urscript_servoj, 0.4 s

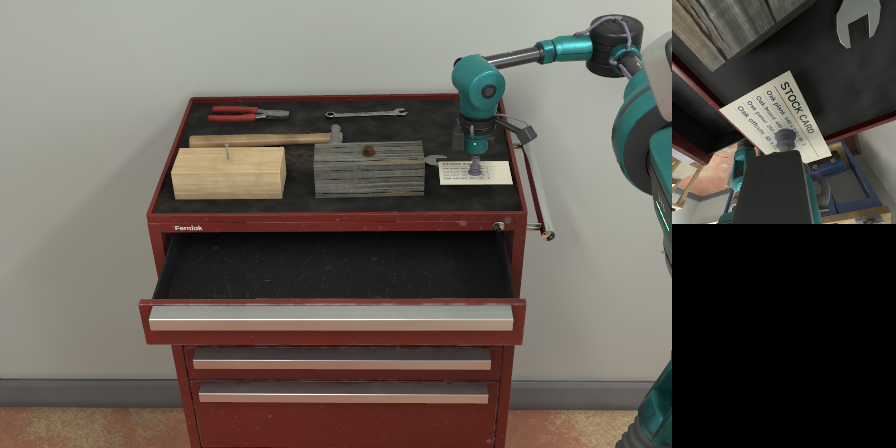R joints -28 90 40 111 -90 89 -144, 299 -364 1003, 0 0 -100, -26 -97 0, 0. Torso joints 477. Camera 451 1037 1887, 6 -81 -58, -100 -5 -4
servoj([-0.4958, 1.5791, 0.7015, 1.9384, -1.5731, 1.5576, -2.5066])
rq_move(255)
set_torso([0.477])

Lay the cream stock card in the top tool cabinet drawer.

servoj([-0.6863, 1.7769, 0.8177, 2.0319, -1.4982, 1.4284, -2.2675])
